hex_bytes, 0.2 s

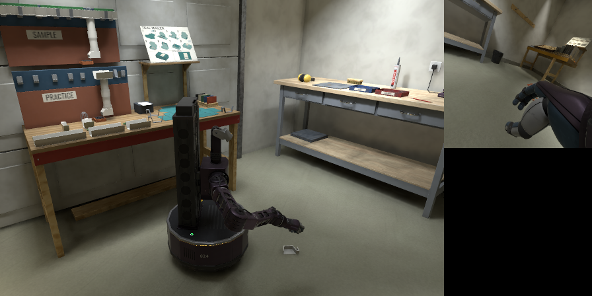R 405 968 1293, 35 89 29, 93 -31 -18, 31, tips 13 18 104, 20 61 105, 5 61 105, -8 34 55, -18 33 50. Base. Camera 1301, 0 36 93, 100 -1 0

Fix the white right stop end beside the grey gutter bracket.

8E87139F88CC90988C9E8800800800800800800800800800800800800800800800800800800
